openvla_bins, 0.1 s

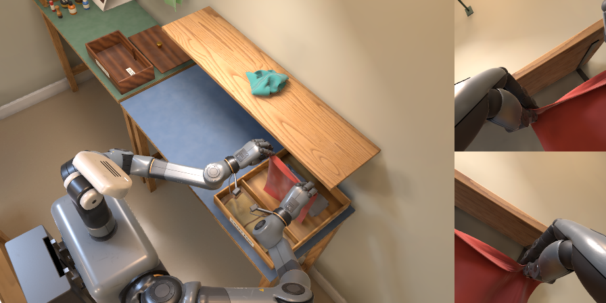R 266 117 1323, 58 -26 77, 41 -72 -55, 0, tips 13 38 124, 24 48 124, 6 52 125, -13 47 121. L 153 6 1399, 75 -5 66, -42 73 54, 0, tips 14 -41 123, 24 -49 125, 6 -50 126, -13 -48 121. Base. Camera 2259, 5 -57 -82

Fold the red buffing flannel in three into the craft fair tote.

128 128 128 128 128 128 0 128 128 128 128 128 128 128 128 128 128 128 128 128 128 128 128 128 128 0 128 128 128 128 128 128 128 128 128 128 128 128 128 128 128
